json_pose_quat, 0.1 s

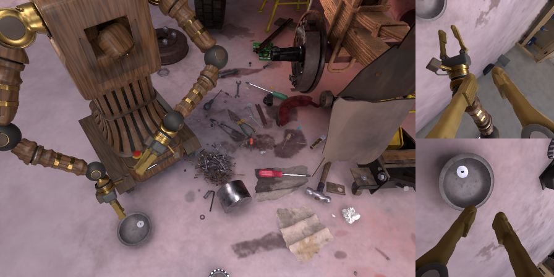R 407 -256 173, 50 -1 -86, 86 -7 50, 28. L 409 -119 383, 20 -87 -46, 83 -9 54, 24. Camera 948 -193 1190, -50 35 -80, 58 81 -1
{"right": {"position": [0.407, -0.256, 0.173], "rotation": [0.181, 0.708, 0.656, 0.188], "gripper": 0.028}, "left": {"position": [0.409, -0.119, 0.383], "rotation": [0.491, 0.718, 0.461, -0.175], "gripper": 0.024}}

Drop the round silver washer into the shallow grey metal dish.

{"done": true}
